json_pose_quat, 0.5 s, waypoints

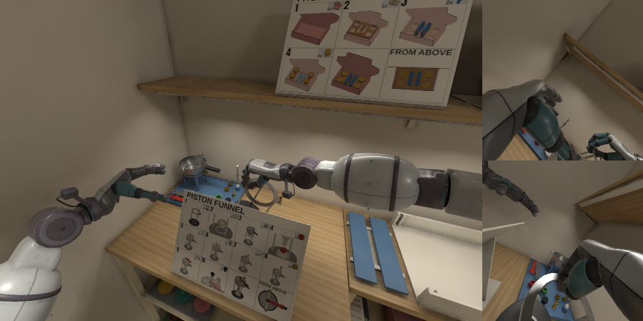R 736 46 217, 25 44 -86, 44 74 51, 0, tips 21 51 153, 30 62 154, 7 59 152. L 590 315 319, 45 -86 -24, -89 -44 -10, 119, tips 21 14 152, 30 -130 154, 6 -130 154. Base. Camera 141 9 695, 85 9 -52, 10 -99 0
{"right": {"position": [0.736, 0.046, 0.217], "rotation": [0.065, 0.252, 0.932, 0.253], "gripper": 0.000, "thumb": [0.021, 0.051, 0.153], "index": [0.030, 0.062, 0.154], "middle": [0.007, 0.059, 0.152]}, "left": {"position": [0.590, 0.315, 0.319], "rotation": [0.291, 0.653, -0.441, 0.543], "gripper": 0.119, "thumb": [0.021, 0.014, 0.152], "index": [0.030, -0.130, 0.154], "middle": [0.006, -0.130, 0.154]}, "base": [0.000, 0.000, 0.000]}

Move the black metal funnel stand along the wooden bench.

{"right": {"position": [0.719, -0.002, 0.243], "rotation": [0.059, 0.234, 0.937, 0.252], "thumb": [0.026, 0.086, 0.135], "index": [0.028, 0.040, 0.142], "middle": [0.007, 0.052, 0.148]}, "left": {"position": [0.589, 0.315, 0.318], "rotation": [0.291, 0.653, -0.441, 0.542], "thumb": [0.021, 0.013, 0.152]}}
